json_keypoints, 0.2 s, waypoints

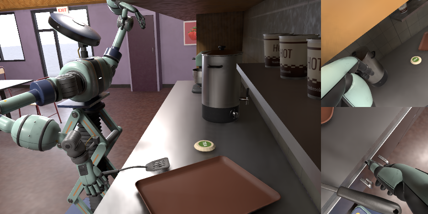R 299 -445 874, 13 72 -68, 20 -69 -70, 0, tips 64 96 80, 23 80 105, 5 85 111, -14 79 106. L 301 97 1461, 0 0 -100, -100 0 0, 96, tips 15 12 123, 21 -106 124, 4 -106 125, -13 -107 122. Camera 718 -1185 1431, -20 93 -31, 98 20 -5
{"right": {"points": [283.2, -531.8, 955.2, 296.6, -438.2, 880.7, 300.7, -452.0, 866.8], "thumb": [64.4, 95.5, 79.5], "index": [23.1, 80.3, 104.8], "middle": [4.9, 84.5, 110.8], "ring": [-13.6, 78.8, 105.7]}, "left": {"points": [301.5, 96.8, 1580.8, 243.4, 97.0, 1460.9, 359.4, 97.3, 1460.8], "thumb": [15.1, 12.1, 123.1], "index": [21.1, -105.6, 124.2], "middle": [4.0, -106.2, 125.3], "ring": [-12.5, -106.9, 121.5]}}

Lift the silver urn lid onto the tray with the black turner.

{"right": {"points": [283.3, -511.1, 950.7, 296.9, -417.6, 875.9, 301.0, -431.5, 862.1], "index": [23.2, 80.2, 104.7], "middle": [5.0, 84.4, 110.8], "ring": [-13.6, 78.6, 105.7]}, "left": {"points": [300.9, 96.8, 1581.7, 242.9, 96.9, 1461.7, 358.9, 97.1, 1461.7]}}
